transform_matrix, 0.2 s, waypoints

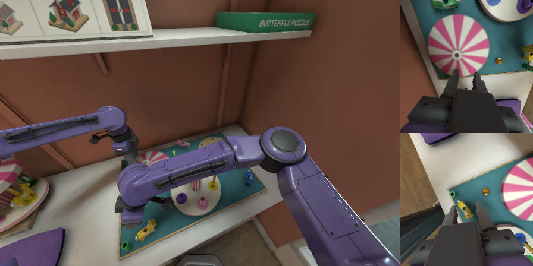R 267 222 938, -7 36 -93, 98 19 0, 45. L 484 296 962, 0 0 -100, -99 -11 0, 35. Base. Camera 134 2 1427, 74 2 -67, 2 -100 0
right matrix: -0.177 0.982 -0.071 0.267 0.914 0.190 0.359 0.222 0.366 -0.001 -0.931 0.938; gripper: 0.045
left matrix: 0.108 -0.994 -0.002 0.484 -0.994 -0.108 -0.002 0.296 0.002 0.002 -1.000 0.962; gripper: 0.035
base: 0.000 0.000 0.000

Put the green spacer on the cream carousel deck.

right matrix: -0.433 0.872 -0.229 0.208 0.771 0.490 0.406 0.257 0.466 -0.001 -0.885 0.878
left matrix: 0.109 -0.994 0.002 0.484 -0.994 -0.109 -0.018 0.296 0.018 0.000 -1.000 0.961; gripper: 0.034
